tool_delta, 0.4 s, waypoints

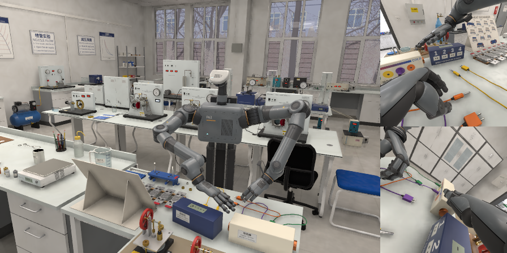R 126 683 1086, 14 98 -10, 80 -17 -58, 28, tips 58 103 74, 33 143 96, 6 153 102, -22 141 101. L 310 721 1257, -42 85 31, 60 0 80, 24, tips 17 -27 124, 25 -67 124, 6 -67 124, -13 -40 67. Base. Camera 780, 0 26 97, 100 -2 0

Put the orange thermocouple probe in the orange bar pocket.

R499500499500500500499t500500500i500500500m500500500r500503496 L523489536500455500500t500500500i500500500m500500500r500500499 B500500500
